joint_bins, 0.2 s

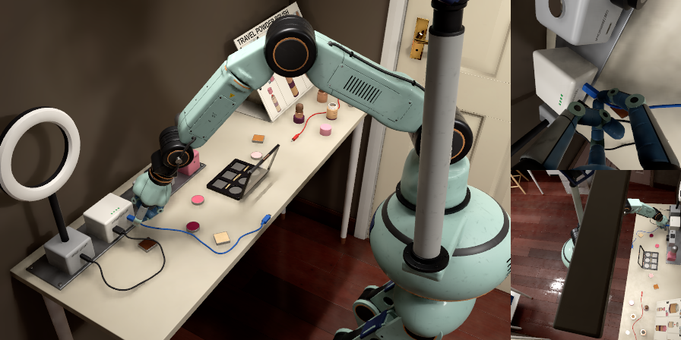R joints -30 48 86 160 -11 51, 581 342 182, 42 22 -88, -91 12 -41, 16, tips 0 28 100, 7 7 143, -6 8 143. Torso joints 285. Base. Camera -201 1034 1084, 42 -68 -60, -85 -53 0

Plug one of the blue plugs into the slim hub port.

127 127 130 124 129 132 28 128 128 129 128 128 128 128 128 128 128 128 128 128
